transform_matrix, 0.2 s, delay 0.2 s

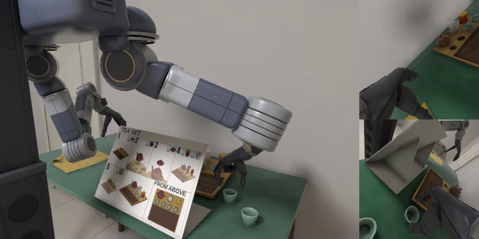R 421 -321 75, 0 0 -100, -17 98 0, 56, tips 15 11 125, 24 82 126, 7 83 126, -10 40 66, -22 39 60. L 422 289 156, 0 0 -100, -98 17 0, 96, tips 15 12 123, 21 -106 124, 4 -106 125, -13 -107 122, -28 -104 102. Base. Camera -285 -604 470, 79 57 -22, 58 -81 0
right matrix: -0.985 -0.173 -0.001 0.421 -0.173 0.985 -0.004 -0.321 0.002 -0.004 -1.000 0.075; gripper: 0.056; thumb: 0.015 0.011 0.125; index: 0.024 0.082 0.126; middle: 0.007 0.083 0.126; ring: -0.010 0.040 0.066; little: -0.022 0.039 0.060
left matrix: -0.173 -0.985 0.000 0.422 -0.985 0.173 0.000 0.289 0.000 0.000 -1.000 0.156; gripper: 0.096; thumb: 0.015 0.012 0.123; index: 0.021 -0.106 0.124; middle: 0.004 -0.106 0.125; ring: -0.013 -0.107 0.122; little: -0.028 -0.104 0.102
base: 0.000 0.000 0.000

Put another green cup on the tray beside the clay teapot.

right matrix: -0.985 -0.173 -0.001 0.423 -0.173 0.985 -0.004 -0.320 0.002 -0.004 -1.000 0.064; middle: 0.006 0.083 0.126; little: -0.021 0.039 0.059
left matrix: -0.173 -0.985 0.000 0.422 -0.985 0.173 -0.002 0.289 0.002 -0.001 -1.000 0.156
